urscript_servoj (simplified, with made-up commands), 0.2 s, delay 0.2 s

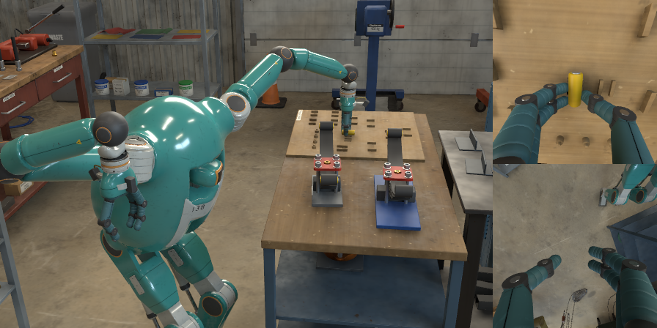R joints 115 136 -63 122 121 -108 -71, 267 -460 233, 0 0 -100, 0 100 0, 40, tips 0 -29 145, 12 28 146, -12 28 146. L joints 79 119 -99 60 -46 68 -118, 252 781 33, -2 1 -100, 39 -92 -2, 16, tips 0 17 145, 12 -16 147, -12 -16 147. Torso joints 384. Base. Camera 1116 -1247 886, -50 76 -41, 84 54 -4
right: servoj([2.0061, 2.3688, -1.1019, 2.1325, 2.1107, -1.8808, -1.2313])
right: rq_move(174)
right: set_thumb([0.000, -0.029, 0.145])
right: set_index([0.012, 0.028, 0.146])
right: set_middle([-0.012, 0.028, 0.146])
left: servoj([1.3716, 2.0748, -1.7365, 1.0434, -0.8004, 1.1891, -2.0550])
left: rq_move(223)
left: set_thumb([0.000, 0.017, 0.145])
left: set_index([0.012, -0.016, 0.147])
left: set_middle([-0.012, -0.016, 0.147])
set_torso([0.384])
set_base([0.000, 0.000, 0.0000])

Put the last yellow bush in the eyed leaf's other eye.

right: servoj([2.0063, 2.3702, -1.1032, 2.1320, 2.1102, -1.8803, -1.2335])
right: rq_move(173)
right: set_middle([-0.012, 0.027, 0.146])
left: servoj([1.3738, 2.0984, -1.6937, 1.0605, -0.8337, 1.2202, -2.0331])
left: rq_move(254)
left: set_thumb([0.000, 0.007, 0.141])
left: set_index([0.012, -0.009, 0.144])
left: set_middle([-0.012, -0.008, 0.144])
set_base([0.000, 0.000, 0.0002])
